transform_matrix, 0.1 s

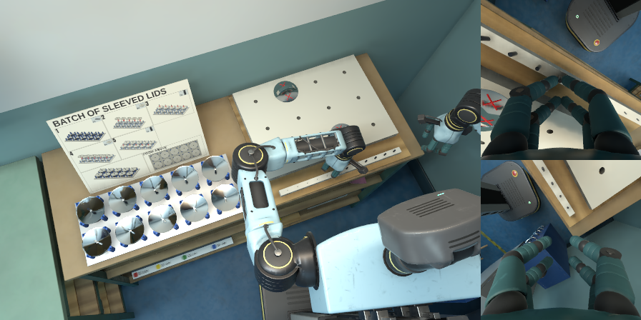R 398 -300 1006, 0 0 -100, 94 -35 0, 25, tips 18 -21 131, 19 21 131, -19 21 132, -19 -21 131. L 395 -32 863, 0 0 -100, -70 71 0, 3, tips 19 8 132, 19 -11 131, -19 -7 132, -19 7 132. Base. Camera 0 321 2057, 35 -4 -93, -10 -99 0
right matrix: 0.354 0.935 -0.001 0.398 0.935 -0.354 0.002 -0.300 0.001 -0.002 -1.000 1.006; gripper: 0.025; thumb: 0.018 -0.021 0.131; index: 0.019 0.021 0.131; middle: -0.019 0.021 0.132; ring: -0.019 -0.021 0.131
left matrix: -0.714 -0.700 -0.003 0.395 -0.700 0.714 -0.003 -0.032 0.004 0.000 -1.000 0.863; gripper: 0.003; thumb: 0.019 0.008 0.132; index: 0.019 -0.011 0.131; middle: -0.019 -0.007 0.132; ring: -0.019 0.007 0.132
base: 0.000 0.000 0.000

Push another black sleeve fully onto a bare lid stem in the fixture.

right matrix: 0.354 0.935 -0.002 0.398 0.935 -0.354 0.002 -0.300 0.001 -0.002 -1.000 1.006; gripper: 0.026; thumb: 0.019 -0.021 0.131
left matrix: -0.714 -0.700 -0.003 0.396 -0.700 0.714 -0.002 -0.032 0.004 0.000 -1.000 0.863; gripper: 0.000; thumb: 0.019 -0.002 0.126; index: 0.019 0.006 0.123; middle: -0.019 0.008 0.123; ring: -0.019 -0.007 0.124
